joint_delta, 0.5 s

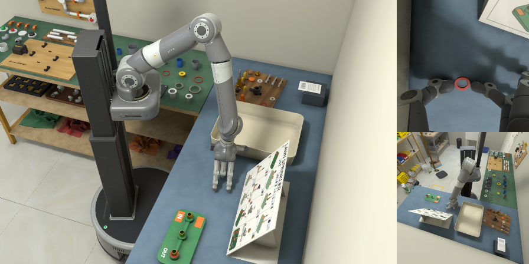R joints 3 48 -26 118 30 30 28, 445 -210 5, -9 -3 -100, -6 -100 3, 32, tips 0 -29 158, 30 123 158, 0 27 160, -30 124 157. Torso joints 828. Base. Camera 337 -1371 1413, 0 70 -71, 100 -1 0

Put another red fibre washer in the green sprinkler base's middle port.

R501500501501501498499490t500505500i500501499m500495500r500500500 B500500500
